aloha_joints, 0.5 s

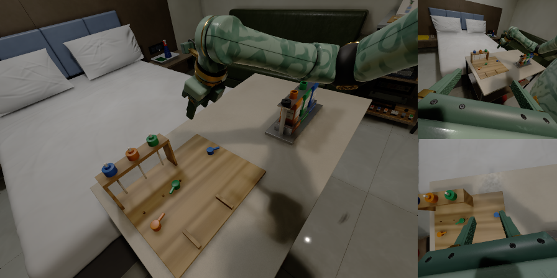R joints -10 48 26 114 70 -113 -101, 362 -568 223, 32 -35 -88, -69 -72 4, 52. L joints 38 51 -25 125 -93 69 -54, 395 108 425, 14 -93 -35, -99 -13 -6, 110. Torso joints 433. Base. Camera 350 -117 509, -1 -74 -67, -99 12 -12
[0.668, 0.890, -0.430, 2.181, -1.627, 1.209, -0.941, 1.00, -0.172, 0.846, 0.456, 1.994, 1.228, -1.979, -1.771, 0.47, 0.433, 0.000, 0.000, 0.000]

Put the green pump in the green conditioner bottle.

[0.670, 0.890, -0.429, 2.182, -1.626, 1.210, -0.940, 1.00, 0.164, 0.808, 0.121, 1.768, 0.947, -1.653, -2.014, 0.47, 0.433, 0.000, 0.000, 0.000]
